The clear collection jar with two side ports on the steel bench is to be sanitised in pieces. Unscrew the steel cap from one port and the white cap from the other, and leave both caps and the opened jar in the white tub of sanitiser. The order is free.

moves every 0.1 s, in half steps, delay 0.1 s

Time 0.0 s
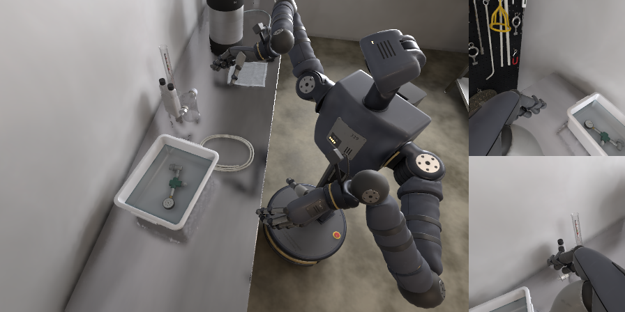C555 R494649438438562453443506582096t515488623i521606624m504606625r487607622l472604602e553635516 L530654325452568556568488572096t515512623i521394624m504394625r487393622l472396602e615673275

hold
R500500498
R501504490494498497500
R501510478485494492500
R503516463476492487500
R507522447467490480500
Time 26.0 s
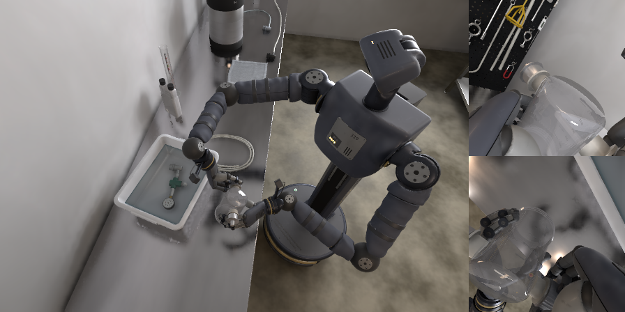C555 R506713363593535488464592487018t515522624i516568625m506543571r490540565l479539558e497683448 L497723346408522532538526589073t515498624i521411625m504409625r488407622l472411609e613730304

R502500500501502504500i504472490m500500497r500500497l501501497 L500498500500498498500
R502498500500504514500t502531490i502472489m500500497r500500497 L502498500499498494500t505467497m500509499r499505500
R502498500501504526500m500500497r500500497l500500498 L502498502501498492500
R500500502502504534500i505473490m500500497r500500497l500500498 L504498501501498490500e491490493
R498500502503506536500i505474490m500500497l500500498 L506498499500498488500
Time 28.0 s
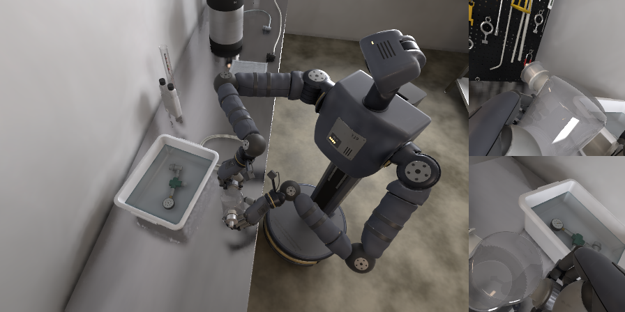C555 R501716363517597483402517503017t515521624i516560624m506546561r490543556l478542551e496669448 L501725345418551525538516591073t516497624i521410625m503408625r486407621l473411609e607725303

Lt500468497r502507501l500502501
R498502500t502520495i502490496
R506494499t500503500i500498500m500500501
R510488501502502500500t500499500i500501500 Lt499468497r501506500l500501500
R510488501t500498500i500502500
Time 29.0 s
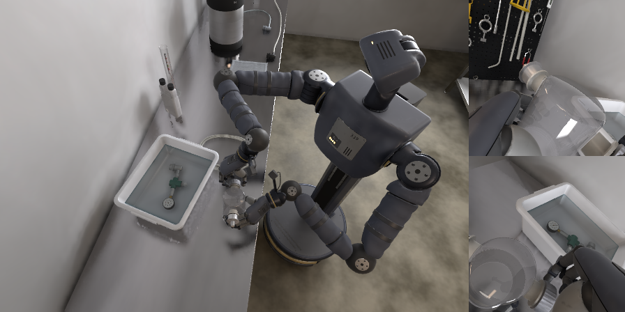C555 R503708365516597481402517504041t515507624i515583626m506545567r490540559l478541552e496665450 L501724346418549528539513591073t517498624i521411625m504409625r488408621l473411609e607725303

R491426527482506502500t500497500i500508500m500499506r500500503l501499506 L500500512526498501500e499508508
R494426531478508503500i500498500m500500505r500501504 L499502520540498501500e500514516
R495438527468512504500r500500504l500499504 L495500527561496500500e504526530
R496452519463514507500m500500502l500500502 L494498533577494500500e505534540
R499464506465514509500r500500502l500500501 L493492537585494499500e506534544
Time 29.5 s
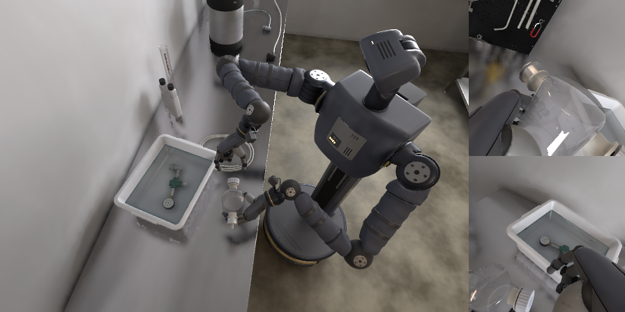C555 R500690370509589456401514509047t515504624i515590625m506544574r490540565l478539559e498662465 L500723352416531545536470588073t516498624i521411625m504409625r488408621l473411609e608731309

R501474490471512508500 L492486533583494500500e508532545
R500486472483508508500 L493484525577494500500t497467497l500499500e508528543
R499496460497504506500 L494486519565494502500e507524535
R499504458510502503500 L496488513544496500500
R498506468516500500500 L497492506524498501500
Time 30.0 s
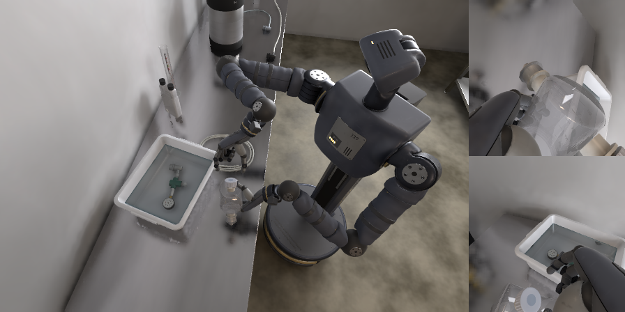C555 R500686363501584446401510514047t515504624i515590625m506543574r490540566l478539559e497661459 L498719359414499550532422553073t515498624i521410625m504408625r488407621l473410609e610738319

R500502484510500499500 L500494502510500501500
hold
hold
L500498502
Lt500467498m501510500
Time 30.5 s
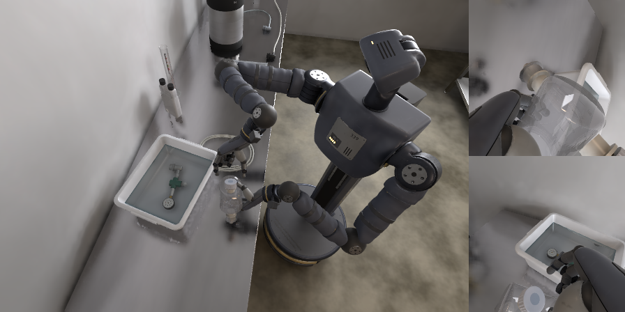C555 R500687361501586450402510514047t515504624i515590625m506543574r490540566l478539559e497660455 L498718360414497550532419550073t514498624i521410625m504408625r488407621l473409609e610739320

R500502498t500503500i500496500
R503518494500498502500t500506500i500494500
R506536487497496504500i500494500
R504536483t500502500i500498500
R502528486t500507500i500492500m500500499r500500499l501500499
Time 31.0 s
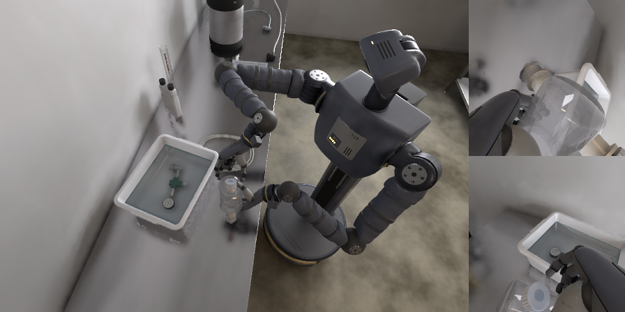C555 R500693359500586449401508512039t515509624i515584625m506543574r490540566l478539559e496664454 L498718360414497550532419550073t514498624i521410625m504408625r488407621l473409609e610739320

R501516492t500501500i500498500m500501500r500499500l501500500 Lt501467497l499501500
Rt500507500i500493500m500500499r500500499l500500499
Rt500499500i500503500m500500501r500500501l500500501
hold
hold
